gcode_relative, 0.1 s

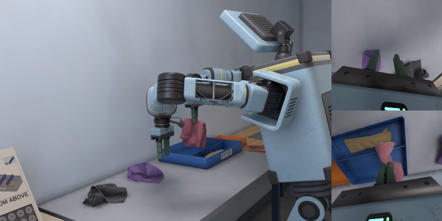R 535 -92 221, 0 -1 -100, -1 100 -1, 3. L 451 292 144, 1 0 -100, -9 100 0, 40. Base. Camera -447 1433 534, 60 -79 -14, -80 -60 -5

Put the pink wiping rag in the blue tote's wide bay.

T1 G91 G1 X6.5 Y-0.8 Z-1.5 A0.0 B0.0 C0.0 S4.4
